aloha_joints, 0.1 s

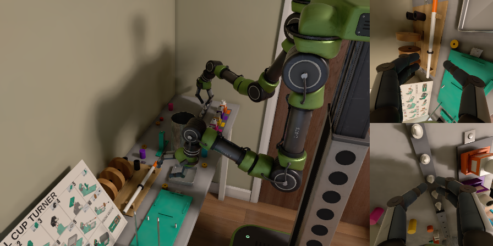R joints 36 20 77 16 -67 151, 535 -530 858, -10 2 -99, -98 17 11, 15, tips 0 -16 145, 12 16 146, -12 16 146. L joints -3 -8 119 0 -106 3, 507 201 929, 71 0 -71, -71 0 -71, 47, tips 0 33 145, 12 -31 147, -12 -31 147. Torso joints 684. Base. Camera 157 1104 1751, 25 -81 -53, -95 -30 2
[-0.059, -0.144, 2.083, -0.004, -1.848, 0.058, 0.37, 0.000, 0.033, 0.145, 0.012, -0.031, 0.147, -0.012, -0.031, 0.147, 0.635, 0.344, 1.348, 0.274, -1.162, 2.641, 0.12, 0.000, -0.016, 0.145, 0.012, 0.016, 0.146, -0.012, 0.016, 0.146, 0.684, 0.000, 0.000, 0.000]

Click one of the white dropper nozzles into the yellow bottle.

[-0.059, -0.144, 2.083, -0.005, -1.848, 0.058, 0.38, 0.000, 0.033, 0.145, 0.012, -0.032, 0.146, -0.012, -0.032, 0.146, 0.635, 0.345, 1.320, 0.277, -1.136, 2.634, 0.12, 0.000, -0.016, 0.145, 0.012, 0.016, 0.146, -0.012, 0.016, 0.146, 0.684, 0.000, 0.000, 0.000]
